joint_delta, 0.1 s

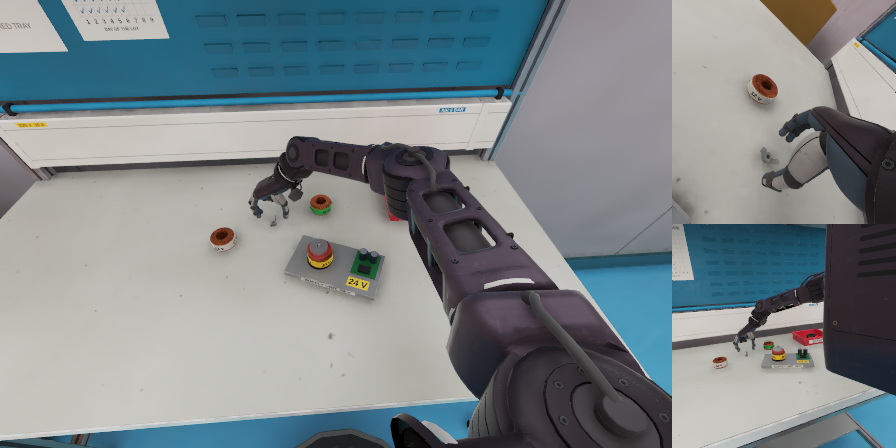R joints 79 29 -98 51 117 -44 -46, 638 -134 39, 0 0 -100, 59 81 0, 53, tips 12 6 105, 20 72 105, 5 72 105, -8 34 55, -18 33 50. Torso joints 638. Base. Head -28 48. Camera 121 -39 557, 59 -31 -74, -47 -88 0

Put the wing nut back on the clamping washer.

R497499498500497507508498t500502500i500497500m500497500r500500500l500500500 B500500500
